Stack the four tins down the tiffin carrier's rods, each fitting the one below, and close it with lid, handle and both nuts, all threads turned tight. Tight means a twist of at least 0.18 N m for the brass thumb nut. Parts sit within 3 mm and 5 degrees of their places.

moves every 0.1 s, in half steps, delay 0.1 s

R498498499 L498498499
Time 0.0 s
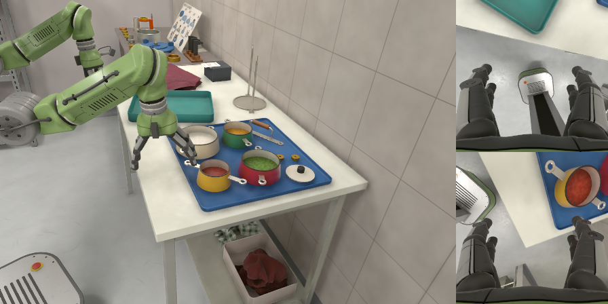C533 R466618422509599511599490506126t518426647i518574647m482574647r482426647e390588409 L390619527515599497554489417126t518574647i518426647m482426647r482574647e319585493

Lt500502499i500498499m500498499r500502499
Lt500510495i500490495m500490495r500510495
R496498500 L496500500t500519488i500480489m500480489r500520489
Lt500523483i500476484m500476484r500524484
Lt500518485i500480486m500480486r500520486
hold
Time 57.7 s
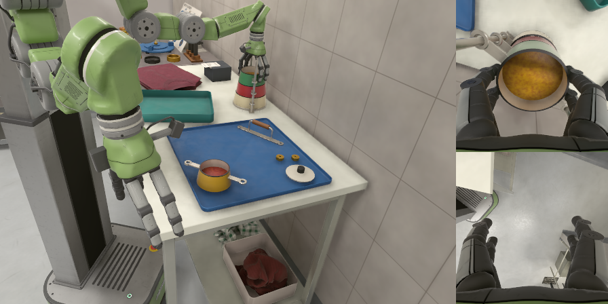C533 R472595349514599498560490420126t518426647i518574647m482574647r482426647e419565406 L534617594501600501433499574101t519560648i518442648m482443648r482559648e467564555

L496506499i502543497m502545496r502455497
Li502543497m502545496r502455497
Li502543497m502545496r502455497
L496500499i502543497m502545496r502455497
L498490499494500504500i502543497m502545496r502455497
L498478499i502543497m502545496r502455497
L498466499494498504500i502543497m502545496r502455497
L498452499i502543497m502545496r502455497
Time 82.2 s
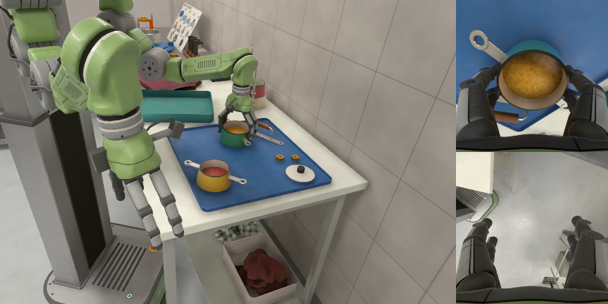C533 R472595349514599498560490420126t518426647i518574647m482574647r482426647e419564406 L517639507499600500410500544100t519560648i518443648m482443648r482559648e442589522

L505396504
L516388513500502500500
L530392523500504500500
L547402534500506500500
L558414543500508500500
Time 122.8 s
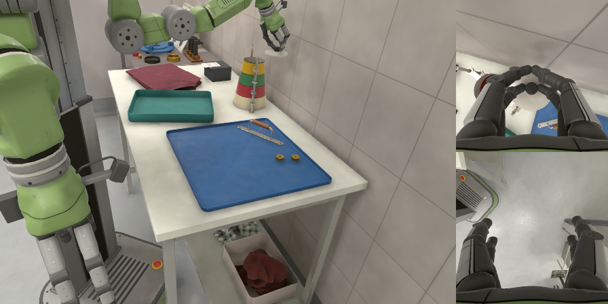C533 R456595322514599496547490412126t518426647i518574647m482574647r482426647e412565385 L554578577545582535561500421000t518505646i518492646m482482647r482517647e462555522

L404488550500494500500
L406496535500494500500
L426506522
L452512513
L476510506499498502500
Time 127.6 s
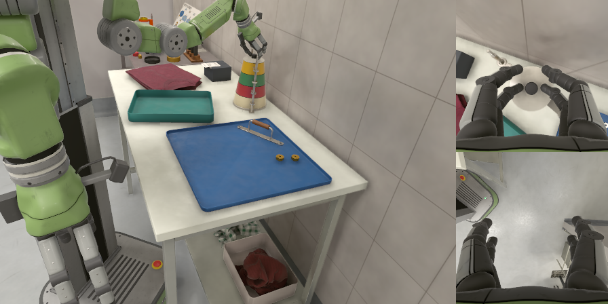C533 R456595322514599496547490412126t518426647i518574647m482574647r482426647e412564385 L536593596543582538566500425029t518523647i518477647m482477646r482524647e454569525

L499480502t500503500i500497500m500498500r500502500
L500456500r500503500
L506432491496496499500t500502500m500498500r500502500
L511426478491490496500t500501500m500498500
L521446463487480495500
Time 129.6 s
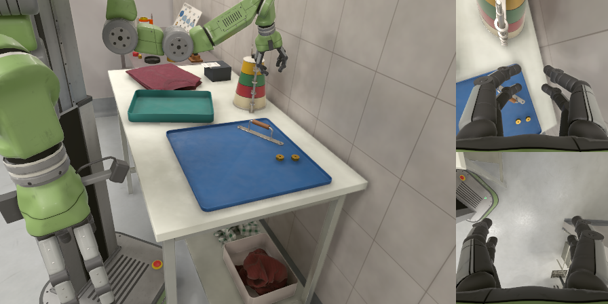C533 R456595322514599496547490412126t518426647i518574647m482574647r482426647e412564385 L547597546526593526594470514035t518526647i518474647m482474646r482526647e462569513

L485538440486466498500
L483538441486464498500
L483538441486464498500
L480538442486464498500
L479538444487466499500
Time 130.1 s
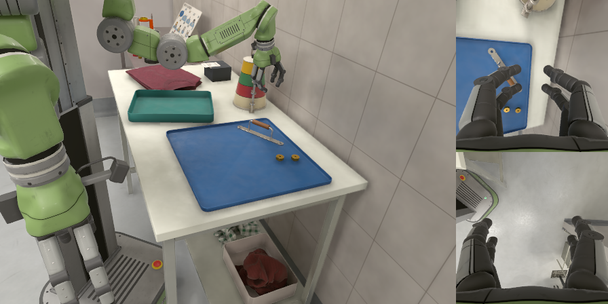C533 R456595322514599496547490412126t518426647i518574647m482574647r482426647e412564385 L543607530520596522584472547035t518526647i518474647m482474646r482526647e458575508

L479538446487466499500
L478540448487464499500
L476542452488464502500
L481554462490470503500
L488568476491478501500
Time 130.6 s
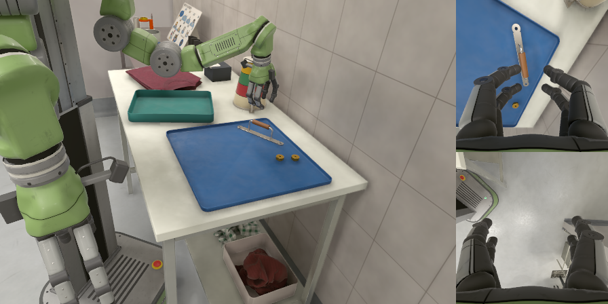C533 R456595322514599496547490412126t518426647i518574647m482574647r482426647e412564385 L537619517514597518565478572035t518526647i518474647m482474646r482526647e455580505

L497566492494486500500
L503550503
L502526505
hold
hold
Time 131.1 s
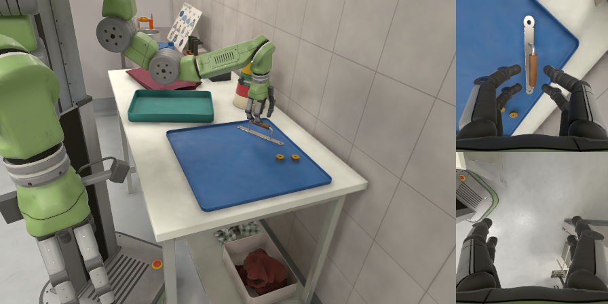C533 R456595322514599496547490412126t518426647i518574647m482574647r482426647e412564385 L537630516513598516561480577035t518526647i518474647m482474646r482526647e454585505

L497498501
hold
hold
L500510506t500496500i500503500m500502500r500497500
L503520510503498499500t500495500i500505500m500505500r500495500
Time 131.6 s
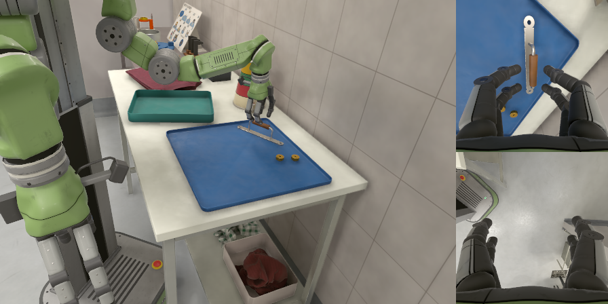C533 R456595322514599496547490412126t518426647i518574647m482574647r482426647e412564385 L537630516513598516561480577035t518526647i518474647m482474646r482526647e454585505

L503526510
L504526506t500497499i500504499m500504499r500495499
L503526503t500499500i500501500m500502500r500499500
L505524504
Lm500500501
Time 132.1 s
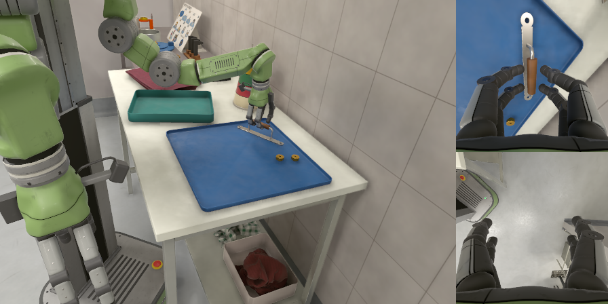C533 R456595322514599496547490412126t518426647i518574647m482574647r482426647e412564385 L539637518513598517560479577025t518521647i518479647m482479646r482521647e454588506

L499504502
hold
Lt500494500i500505500m500505500r500495500
hold
Lt500494500i500505500m500506500r500494500
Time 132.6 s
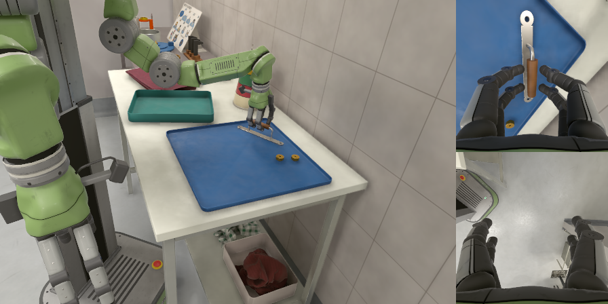C533 R456595322514599496547490412126t518426647i518574647m482574647r482426647e412564385 L539638518513598517560478577018t518516647i518482647m482482647r482518647e454588506

Lt500494500i500506500m500506500r500494500
Lt500499500i500506500m500506500r500494500
Lt500497498i500504498m500504498r500496498
Lt500492496i500511495m500511495r500489495
Lt500487494i500517492m500517492r500483492
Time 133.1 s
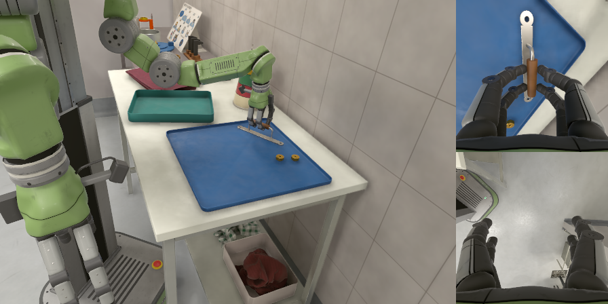C533 R456595322514599496547490412126t518426647i518574647m482574647r482426647e412564385 L539638518513598517560478577013t518514647i518485647m482485647r482515647e454588506

Lt500486495i500519492m500518492r500481492
Lt500487495i500518492r500482492
Lm500518492
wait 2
L499476502
L499448502
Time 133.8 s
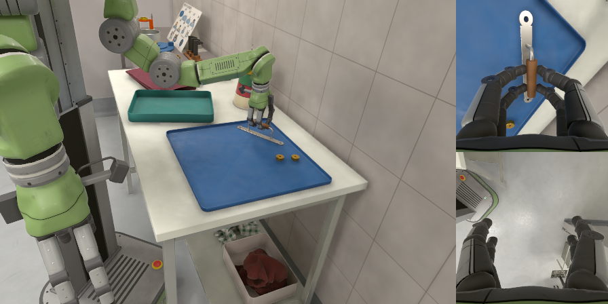C533 R456595322514599496547490412126t518426647i518574647m482574647r482426647e412564385 L539637518513598517560478577012t518513646i518485646m482486646r482514646e454587506

L500418504500502500500
L504400510499504502500
L514392523499510502500
L523394535499518502500
L528396544499524502500
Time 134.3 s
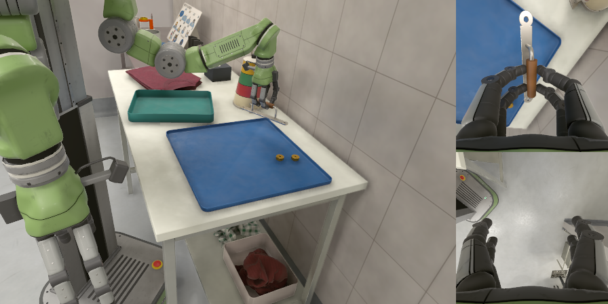C533 R456595322514599496547490412126t518426647i518574647m482574647r482426647e412564385 L541615521514598516564479574012t519513646i518485646m482486646r482514646e459580506

L530400549499524502500
L528402552499524502500
L528402554499526502500
L524402557500526500500
L523406561500526500500
